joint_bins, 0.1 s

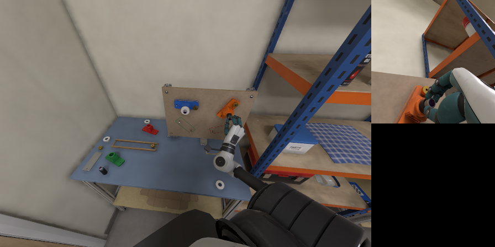R joints -23 41 102 -90 -77 152, 370 -484 1137, 82 -57 2, -30 -40 87, 11, tips 15 32 124, 24 56 125, 6 58 125, -10 43 56, -22 42 51. Torso joints 434. Base. Head -30 42. Camera 63 -47 1544, 64 -37 -67, -50 -87 0

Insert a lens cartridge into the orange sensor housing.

130 128 127 128 129 128 0 128 128 128 128 128 128 128 128 128 128 128 128 128 128 128 128 128 128 128 128 128
